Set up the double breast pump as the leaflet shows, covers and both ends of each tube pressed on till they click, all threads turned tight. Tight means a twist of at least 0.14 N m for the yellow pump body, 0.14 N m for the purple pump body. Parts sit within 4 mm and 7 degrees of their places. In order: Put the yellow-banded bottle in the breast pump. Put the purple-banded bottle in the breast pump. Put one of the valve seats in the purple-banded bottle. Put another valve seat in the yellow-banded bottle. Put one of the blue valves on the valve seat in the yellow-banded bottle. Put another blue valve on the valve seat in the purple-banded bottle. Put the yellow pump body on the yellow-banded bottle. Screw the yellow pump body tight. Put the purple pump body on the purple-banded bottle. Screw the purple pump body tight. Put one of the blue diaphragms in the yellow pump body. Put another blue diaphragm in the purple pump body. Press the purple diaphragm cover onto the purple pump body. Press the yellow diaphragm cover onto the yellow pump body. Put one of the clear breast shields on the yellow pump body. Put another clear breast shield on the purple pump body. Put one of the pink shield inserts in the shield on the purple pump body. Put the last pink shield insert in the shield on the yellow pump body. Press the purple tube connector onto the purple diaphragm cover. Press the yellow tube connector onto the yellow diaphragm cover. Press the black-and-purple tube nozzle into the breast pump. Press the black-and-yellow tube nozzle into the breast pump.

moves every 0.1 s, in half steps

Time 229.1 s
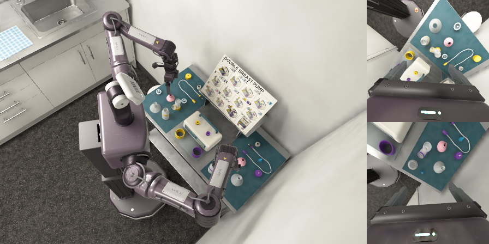C564 R578824337520598504597481485110e534727272 L499812459506599485523513596110e425723483

L487530488488542492500e489556515
L489532483488546492500e493554516
L491532478489550489500e502554512
L494532472489552489500e510558513
L496532467489556489500e517554515
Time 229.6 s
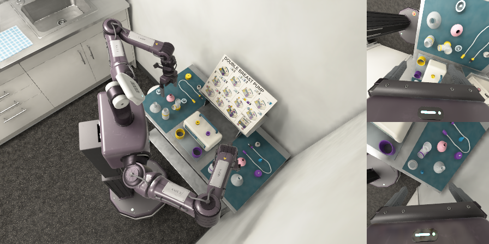C564 R578824337520598504597481485110e534727272 L497820455505596473560519578110e423736486

L497532465490558487500e522552513
L497532465490558487500e526548511
L497528465492562486500e535538512
L493528466493562488500
L497524471495560487500
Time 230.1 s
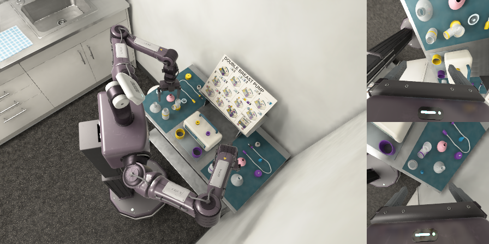C564 R578824337520598504597481485110e534727272 L497829446498593463594514530110e430747488

L495522476496560489500
L495518481496560489500e542520507
L492516486498556490500e539512506
Re502500506 L493516492498554490500e540500504
L493514498499550492500e538494504
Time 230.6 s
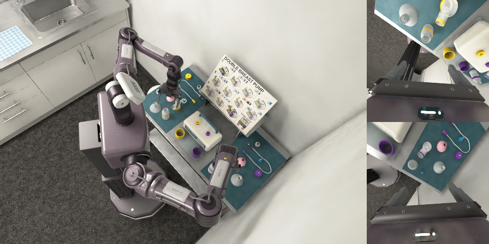C564 R578824337520598504597481485110e534727272 L496836441486592464596504471110e439751490

L491510504502552493500e537492503
R499498498 L490508506502546495500e536492503
L491506510500538496500e529490504
L492504512501534497500e526488501
L492504512502530499500e527488498
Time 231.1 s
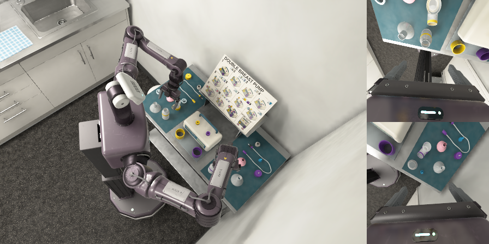C564 R578824337520598504597481485110e534727272 L494838443477593473575500434110e447748490

L494502511502524499500e523490498
L495500508501520497500e514492499
L496500506502514499500e515490501
L495500504502510499500
hold
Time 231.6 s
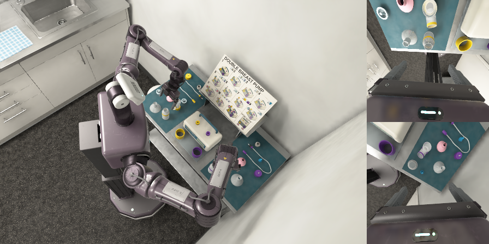C564 R578824337520598504597481485110e534727272 L493839446473594479563500422110e450746490

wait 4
L497498497
hold
L497498497
hold
hold
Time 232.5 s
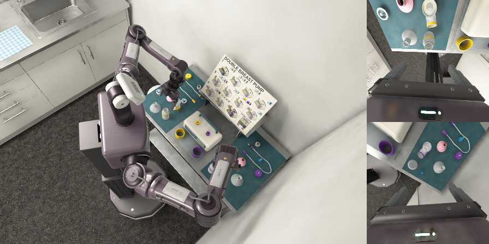C564 R578824337520598504597481485110e534727272 L493839446474594479562500422110e450746490

L497516497506500493500
L497534497513500484460
L497550497518500476460
L497560497520500473460
L497558499518500476500
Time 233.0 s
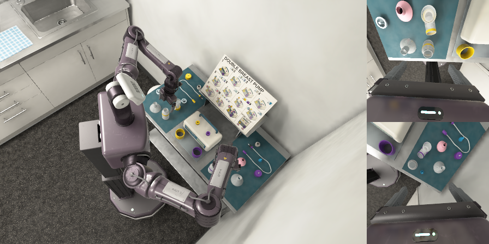C564 R578824337520598504597481485110e534727272 L493850446489599491562500422110e446749490

L499546498517500478500
L499528498511500485460
L499510498504500494469
L500502500
hold
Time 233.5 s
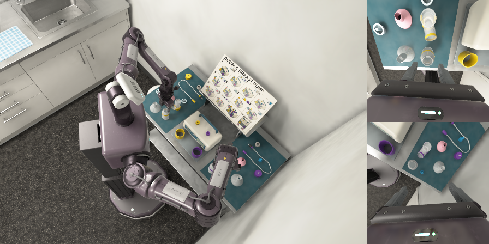C564 R578824337520598504597481485110e534727272 L493857446499600499562500422055e446750490

hold
hold
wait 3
L497514499501500497500e506508498
L497530499e507518497
L497534499
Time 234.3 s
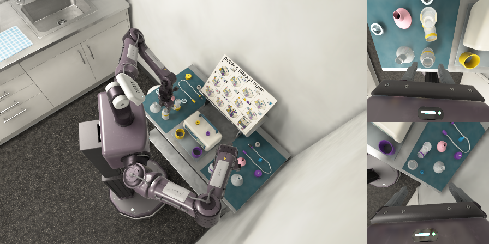C564 R578824337520598504597481485110e534727272 L493859446500600500562500422055e446752490

L497532499
L500526500
L499518498
L497508497
L497502499
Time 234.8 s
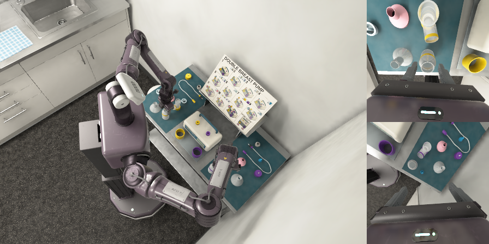C564 R578824337520598504597481485110e534727272 L493867446500600500562500422055e449754490

hold
hold
L497498499500500500476
hold
hold
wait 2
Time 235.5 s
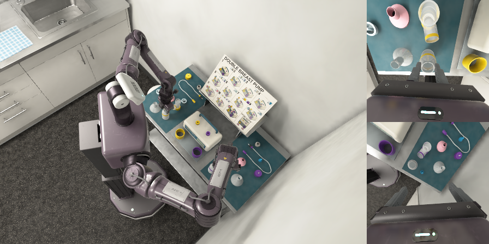C564 R578824337520598504597481485110e534727272 L493867446500600500562500422033e449754490

hold
R496500500500502500500 L499494496
R493508509501508504500 L505472490502504499500
R489520521502516506460 L514450480502506499500
R485542527502522510460 L530446456500510500500
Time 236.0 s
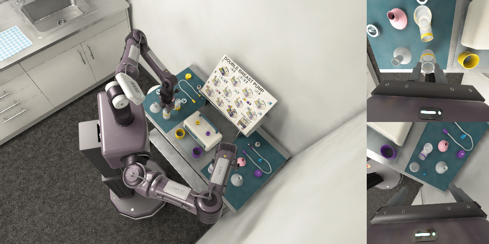C564 R576827340517599503596484476110e535728275 L495860443501600500560500420032e450753490

R483562533502526512460 L544452436500514500500
R484572532501526513500 L555458425500516500500e607492478
R486574529501526513460 L555462421500516500500e614488467
R483574528500528511469 L554466419500516500500
R480570527500528511500 L552470420500516500500
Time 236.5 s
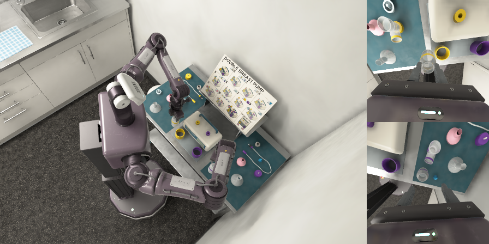C564 R572848349505600500587496452070e542740288 L511849422501600500547500412032e476751483

R483562522501524508500 L546478426500514500500
R489552515500520506500 L538488438500512500500
R492530507500512504500 L523498461
R495512504 L509504486
R496502501500502500500 L499504498499502498500
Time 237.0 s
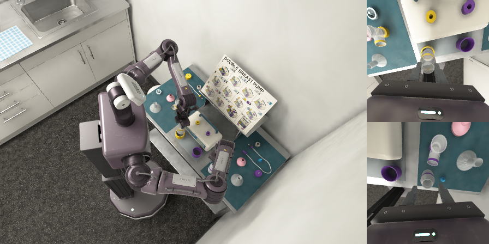C564 R571858352500600500581500441055e544749295 L519848411500600500540500409032e492751474

hold
R497498499 L497500499500500500500
hold
L499498498
hold
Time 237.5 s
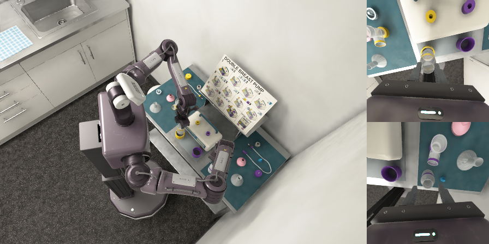C564 R571858352500600500580500440055e544749295 L518848411500600500540500408032e492752474

hold
hold
hold
hold
R497496497
hold
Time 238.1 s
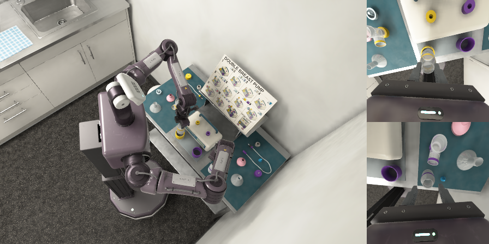C564 R570857352500600500580500441055e544749295 L518848411501600500540500408032e492752474

hold
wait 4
R497516499 L497516499
R497532499 L500532500
R497536499 L500530500
R498530501 L497520499
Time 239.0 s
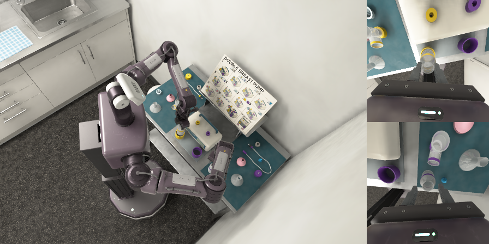C564 R570863352500600500580500441055e544752296 L519853411500600500540500408032e492754473

R497524499 L497514499
R497520497 L497512499
R497510499 L497514499
R497502499 L497518499e506504493
L497524499
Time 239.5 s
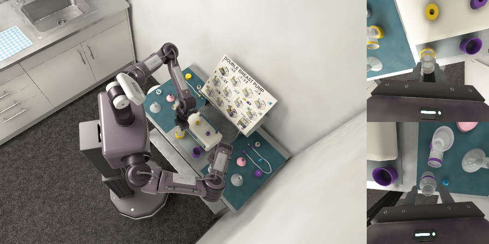C564 R570868352500600500580500440055e544755297 L518858411500600500540500408032e493756472

L497530499
L497528499
L497522499
L497514499
L497506499
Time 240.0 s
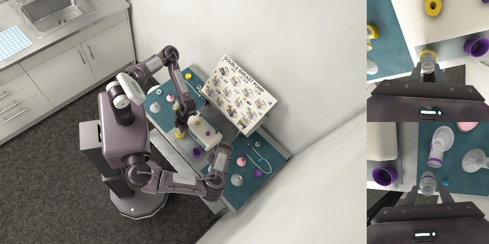C564 R570868352500600500580500441055e544755297 L518865411500600500540500408032e493760471

hold
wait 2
R497500499500500500476 L499500498500500500516
hold
R497498499
hold
